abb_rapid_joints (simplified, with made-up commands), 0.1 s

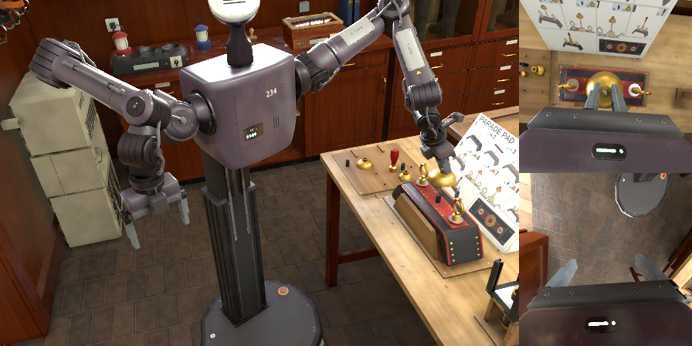R joints 28 136 -15 134 -73 41 122, 284 -394 408, 0 0 -100, 0 100 0, 110. L joints -26 123 3 118 -60 -9 17, 414 472 243, 17 38 -91, 92 -40 0, 20. Torso joints 835. Base. Camera 1049 -623 1061, -69 45 -57, 59 81 -7
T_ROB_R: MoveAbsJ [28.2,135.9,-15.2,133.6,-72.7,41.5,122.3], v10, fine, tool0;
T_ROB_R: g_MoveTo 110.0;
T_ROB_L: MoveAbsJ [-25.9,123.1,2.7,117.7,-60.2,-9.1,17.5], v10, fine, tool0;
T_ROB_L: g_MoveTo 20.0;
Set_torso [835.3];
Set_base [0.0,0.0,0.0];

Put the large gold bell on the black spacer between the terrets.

T_ROB_R: MoveAbsJ [28.1,135.9,-15.2,133.6,-72.7,41.5,122.3], v10, fine, tool0;
T_ROB_L: MoveAbsJ [-30.8,122.9,3.8,116.7,-57.9,-11.7,18.2], v200, fine, tool0;
T_ROB_L: g_MoveTo 0.0;
Set_base [-0.1,0.0,0.0];
